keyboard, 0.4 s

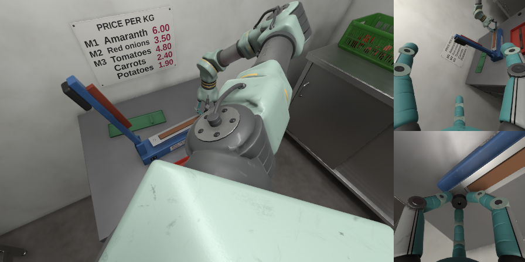R 47 597 602, 0 100 0, -84 0 55, 29, tips 0 -23 146, 18 12 146, -21 11 146. L -428 249 9, 39 7 92, 83 41 -38, 142, tips 0 82 147, 71 -41 147, -71 -41 147. Base. Head -73 51. Camera 693, 0 77 63, 100 0 0

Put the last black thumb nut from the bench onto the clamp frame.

R> r4 z6 thumb 0 -3 1 index 3 0 0 middle -1 1 1
